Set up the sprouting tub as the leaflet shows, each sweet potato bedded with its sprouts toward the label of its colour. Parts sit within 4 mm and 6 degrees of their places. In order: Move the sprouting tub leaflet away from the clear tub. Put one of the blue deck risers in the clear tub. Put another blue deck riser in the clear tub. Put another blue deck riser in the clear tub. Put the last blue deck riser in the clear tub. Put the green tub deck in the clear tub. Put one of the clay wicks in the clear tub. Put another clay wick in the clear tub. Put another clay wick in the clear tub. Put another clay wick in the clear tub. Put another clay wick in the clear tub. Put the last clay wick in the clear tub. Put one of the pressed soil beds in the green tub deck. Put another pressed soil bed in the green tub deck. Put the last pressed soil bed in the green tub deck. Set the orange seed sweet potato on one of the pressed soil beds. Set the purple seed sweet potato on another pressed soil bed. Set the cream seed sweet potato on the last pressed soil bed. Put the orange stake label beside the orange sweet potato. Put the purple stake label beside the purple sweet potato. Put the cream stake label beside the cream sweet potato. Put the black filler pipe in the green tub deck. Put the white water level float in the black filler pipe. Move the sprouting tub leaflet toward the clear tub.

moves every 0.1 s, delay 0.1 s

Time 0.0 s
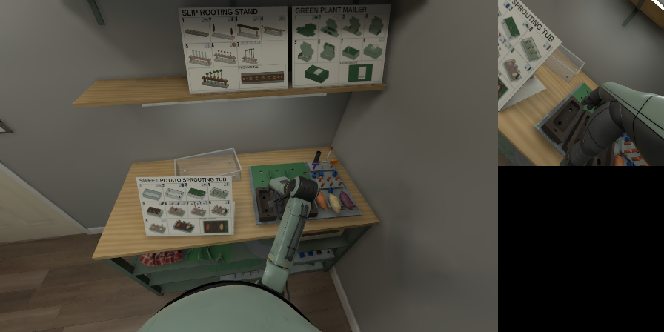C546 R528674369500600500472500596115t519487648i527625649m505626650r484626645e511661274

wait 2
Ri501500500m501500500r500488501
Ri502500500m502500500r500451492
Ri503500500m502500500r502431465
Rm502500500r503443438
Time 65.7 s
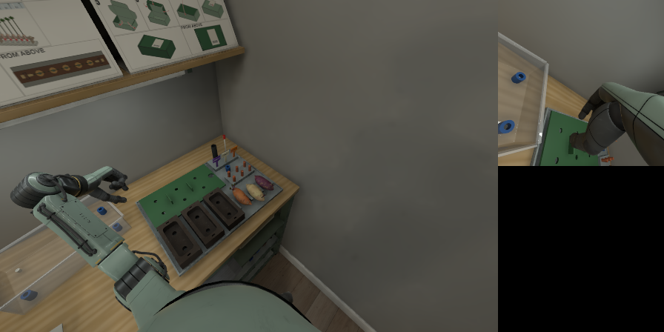C546 R383645359537592514472496596018t519530648i520583650m508552589r486548580e433636281

R546493529497501512500
R547495529496502512500
R546496529496502512500
R545497529497501513500
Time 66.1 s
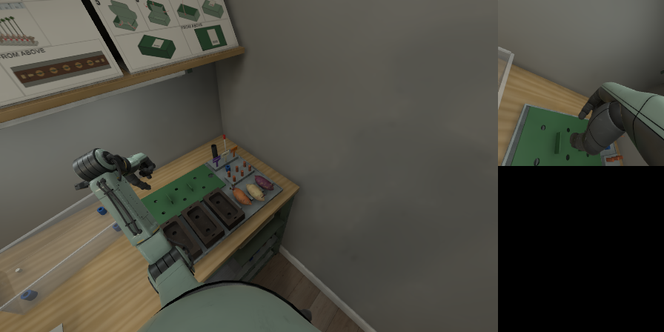C546 R402642371519598508474497597018t519530648i520583650m508552589r486548580e447641290

R546498530497501513500
R547500530497501513500
R546501529497501513500
R546502529497501513500
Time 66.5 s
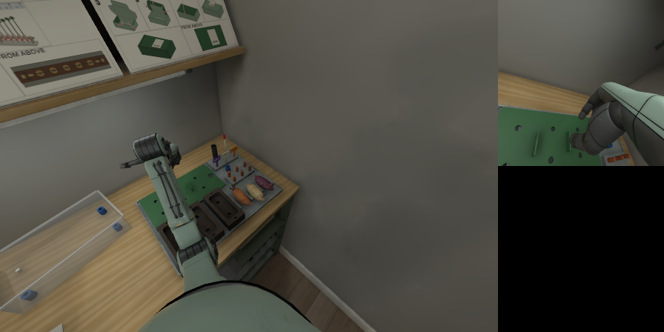C546 R422642384499600503476496597018t519530648i520583650m508552589r486548580e463644298

R546503529497501514500
R546505528497501514500
R546507528497501513500
R546509529497501513500
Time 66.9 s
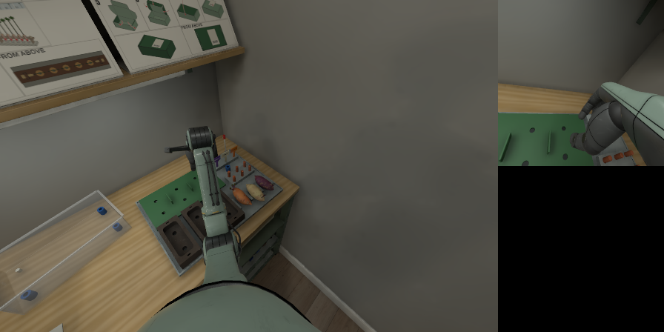C546 R441643397478598498478497597018t519530648i520583650m508552589r486548580e479644305

R545512529497502514500
R544515528498502514500
R541521528498501513500
R536527528498501512500
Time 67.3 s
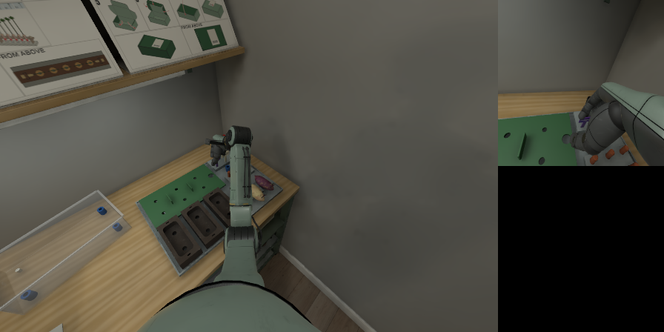C546 R460649410458591494480497598018t519530648i520583650m508552589r486548580e494642309

R529532527499501510500
R522535524499501508500
R513533519499501506500
R506529514500501503500
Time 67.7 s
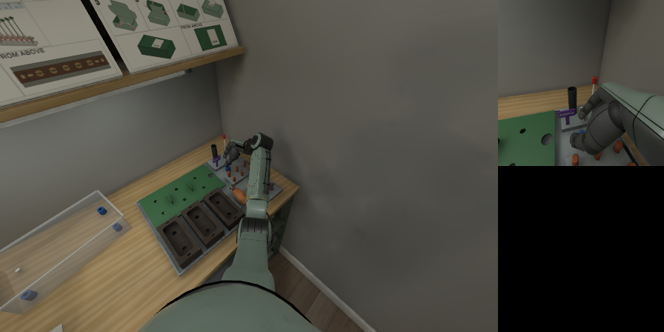C546 R471663421445583491481498598018t519530648i520583650m508552589r486548580e504638313

R501522507500501501500
R499514502
R499508499
R499504499
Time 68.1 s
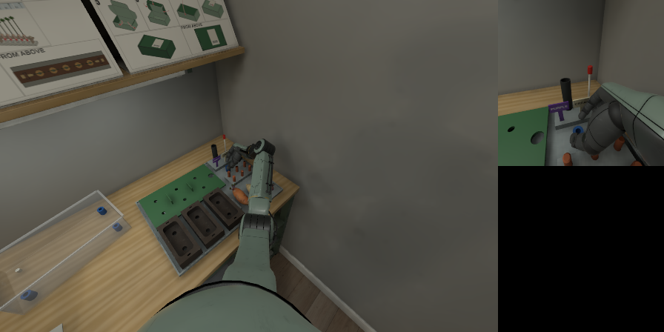C546 R472671424443582491481498598018t519530648i520583650m508552589r486548580e505636315

R499502500
hold
hold
hold
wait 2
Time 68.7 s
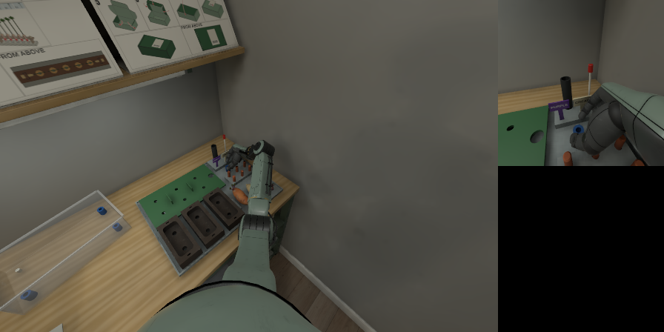C546 R472672424443582491481498598018t519530648i520583650m508552589r486548580e505636315

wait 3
R500507500
R500513500501500500500
R499514500
R500511500
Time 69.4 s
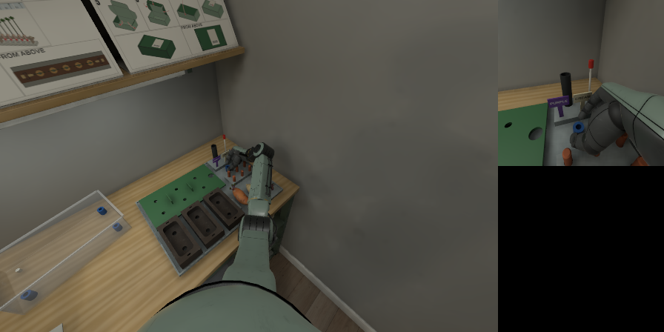C546 R472675424443582492481497598018t519530648i520583650m508552589r486548580e505637315

R500506500
hold
hold
Rt500501500
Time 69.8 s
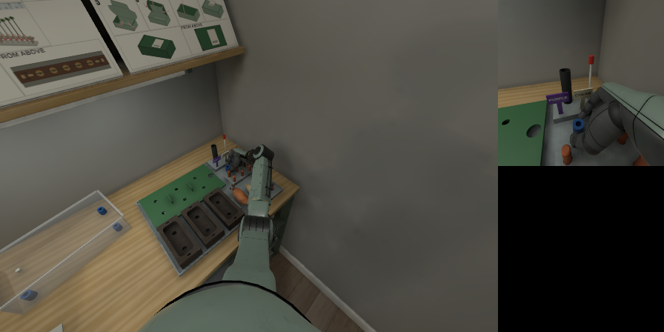C546 R472678424443582492481497598018t519530648i520583650m508552589r486548580e505637315

Rt500504500i500497500
hold
Rt500504500
Rt500503500i500497500
Rt500503500
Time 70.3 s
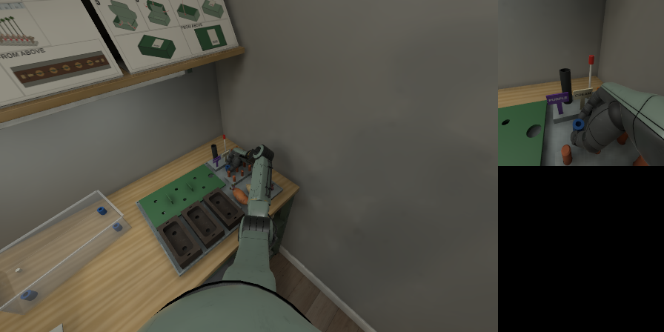C546 R472678424443582492481497598013t520534648i520580650m508552589r486548580e505637314

Rt500503500i500497500
Rt500503500i500497500
Rt499501500i500497500
Rt500502500i500499500
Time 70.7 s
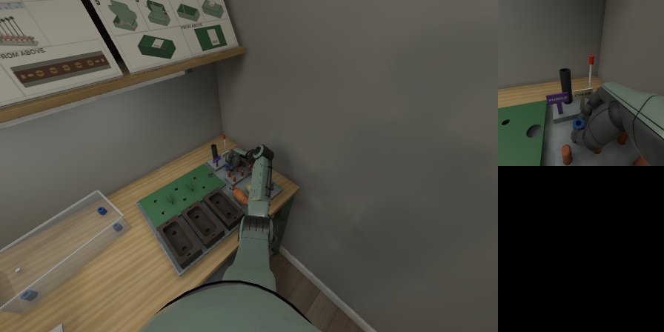C546 R472678424443582492481497598009t520537649i520578650m508552589r486548580e505637314

Rt501506498i501495498m500500498r500500497
Rt501510497i501492497m500500496r500500496
R500498500i501492498
R500490500m500500496r500500496
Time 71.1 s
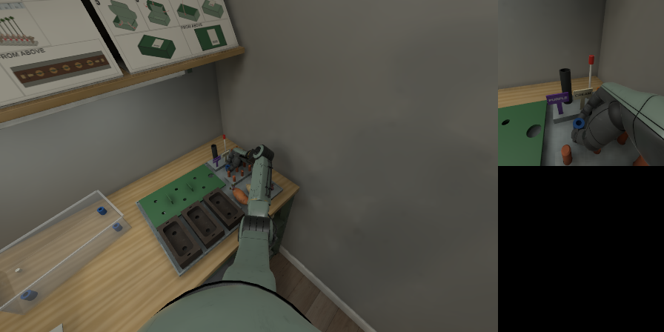C546 R472678424443582492481497598007t520538648i521577649m508552586r487548577e505637314

R499481498m500500496
R496475491i501492498m500500496r500500497
R492473484m500500496r500501497
R483476476
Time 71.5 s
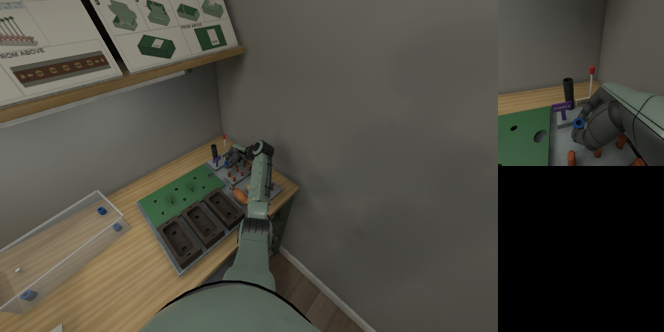C546 R471669421443582492482497598007t520539648i521577650m509552581r487548573e504638313

R473480470m500500496r500501497
R465485467499498500500
R460488466m500501498r500501497
R458491467499498501500
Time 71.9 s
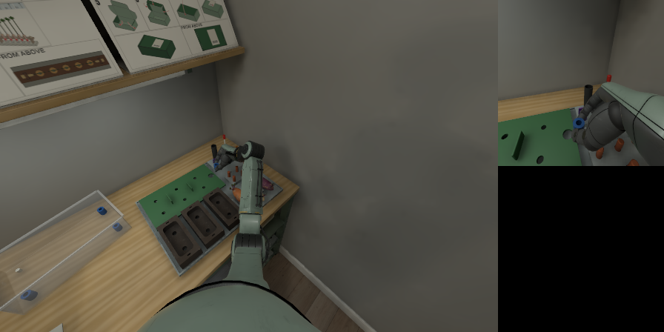C546 R459660408444582492481497598007t520539648i521577650m509552577r486550569e499646305

R456493468499498501500
R455494468499498501500m500501499r500502499
R455495468499498500500
R455495469500497500500
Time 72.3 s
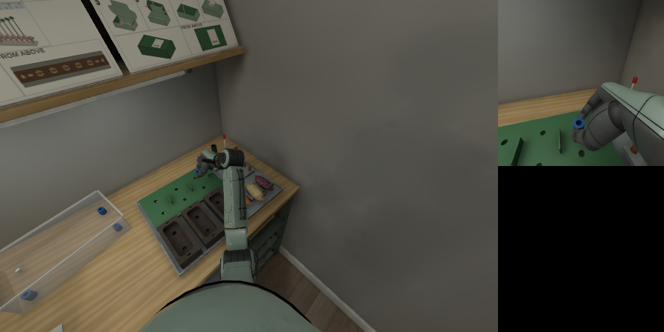C546 R439657394444582490479497598008t520539648i521577650m509554576r486552567e492652296

R455495469
R455496470499498501500
R455496470499498501500
R455496470
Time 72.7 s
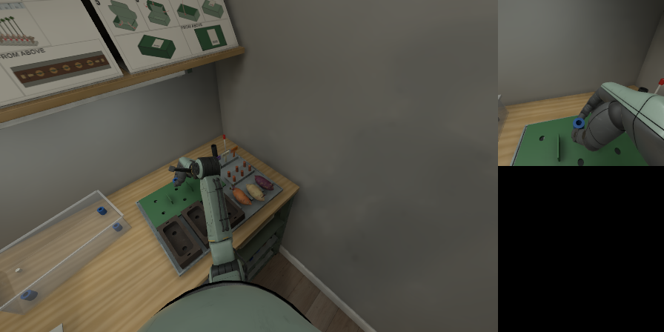C546 R419655380444582489476497597008t520539648i521577650m509554576r486552567e484656288

R455496470500498500500
R455497470500497500500
R455497470
R455496470499498501500
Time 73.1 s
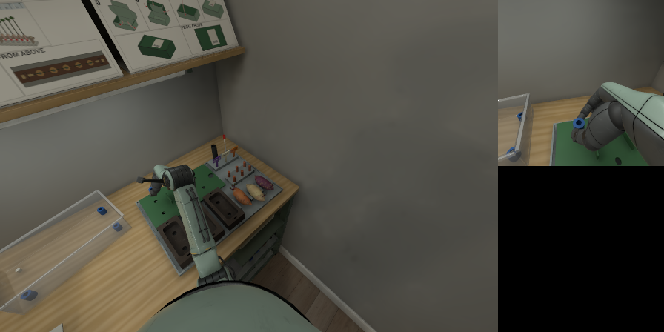C546 R399653366444582487474497596008t520539648i521577650m509554576r486552567e477657282

R455496470
R455497470500498501500
R455498471
R456498472500498500500
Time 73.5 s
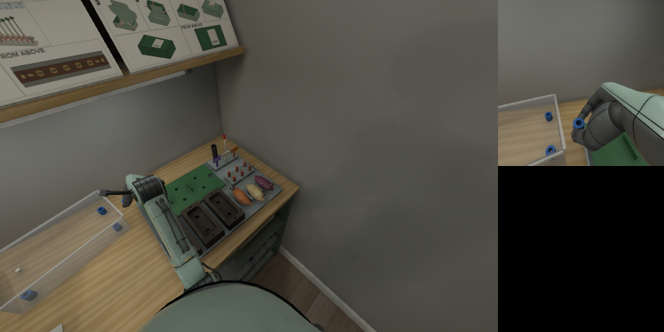C546 R379652352444582485471498596008t520539648i521577650m509554576r486552567e469657278

R456499472
R456501472500499500500
R455502471500498501500
R454503471500498501500
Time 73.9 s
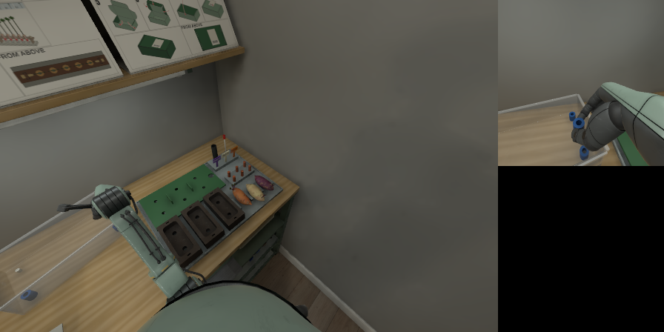C546 R359652340445582484469498595008t520539648i521577650m509554576r486552567e460655274

R454504471
R454504471500499500500
R455505471500498500500
R455506472
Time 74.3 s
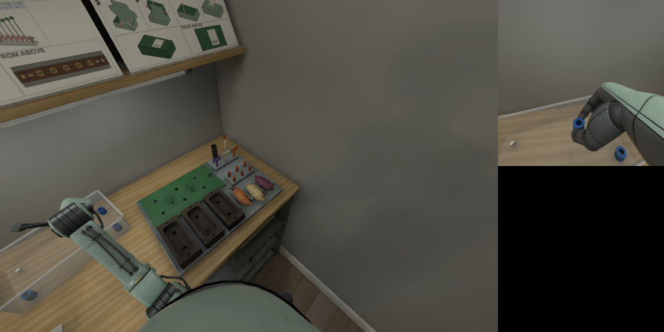C546 R339654326445582483467498594008t520539648i521577650m509554576r486552567e450652271

R455507472500499501500
R455508472500498500500
R457508474
R463508478501499501500
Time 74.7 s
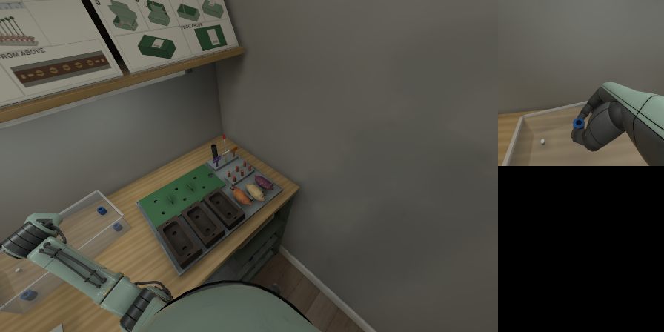C546 R319658314446582481465498593008t520539648i521577650m509554576r486552567e439646267

R472509483501499501500
R482507489
R489504493
R495502497
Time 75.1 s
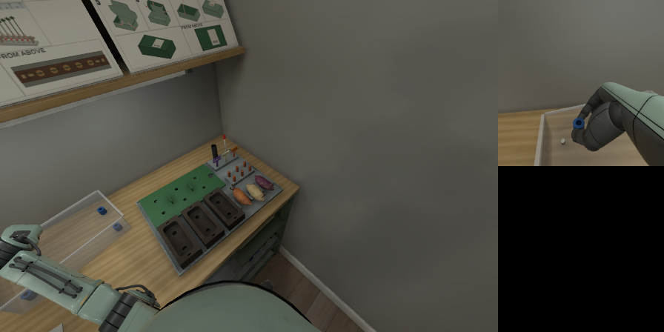C546 R307661307446582481463497593008t520539648i521577650m509554576r486552567e431641264

R498501499
R499501500
hold
hold
hold
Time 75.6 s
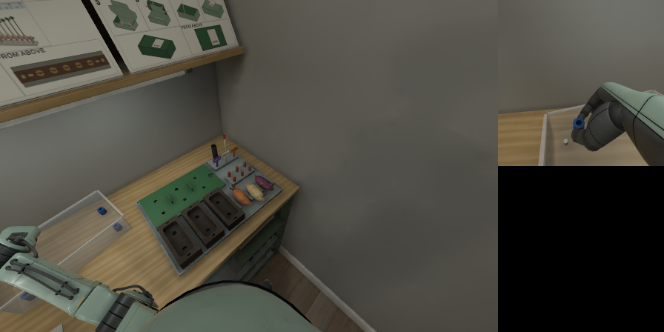C546 R306662306446582481464497593008t520539648i521577650m509554576r486552567e430640264

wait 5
R493507496
R486514491
R482518488500499500500
R482519489
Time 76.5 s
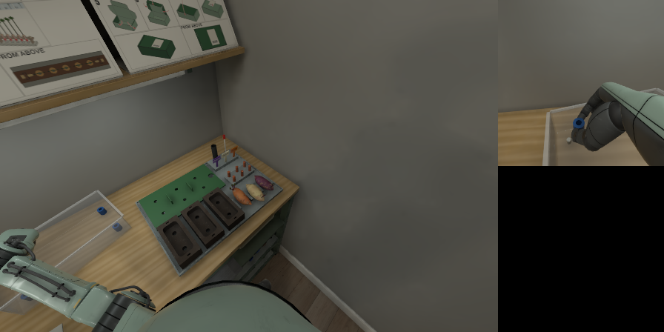C546 R303665304446582481463497593008t520539648i521577650m509554576r486552567e429639263

R490517494
R497512498
R501506500
R501503500
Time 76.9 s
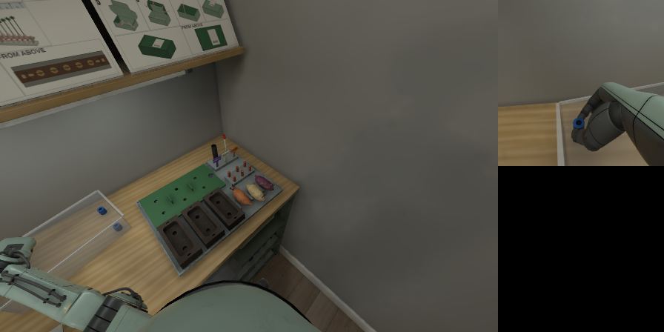C546 R298672301446582480463498593008t520539648i521577650m509554576r486552567e426637262

Rt500507498i501491498
hold
hold
hold
